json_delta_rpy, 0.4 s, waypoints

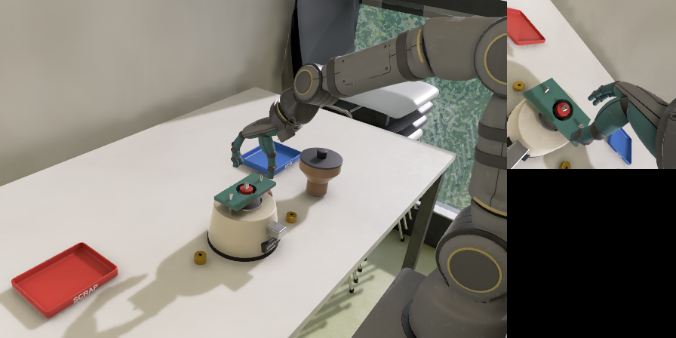R 478 -40 889, 0 -1 -100, 100 6 0, 62, tips 13 1 105, 20 76 106, 6 76 106. Base. Camera 27 594 1334, 50 -71 -50, -79 -61 6

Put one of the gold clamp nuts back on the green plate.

{"arm": {"position": {"x": -36.6, "y": -74.8, "z": -24.4}, "rotation": {"roll": 0.3, "pitch": 0.0, "yaw": 10.5}, "grip": 0.43, "thumb": {"thumb_x": 0.0, "thumb_y": 12.7, "thumb_z": 0.0}, "index": {"index_x": 0.0, "index_y": -12.6, "index_z": 0.0}, "middle": {"middle_x": 0.0, "middle_y": -12.9, "middle_z": 0.1}}}
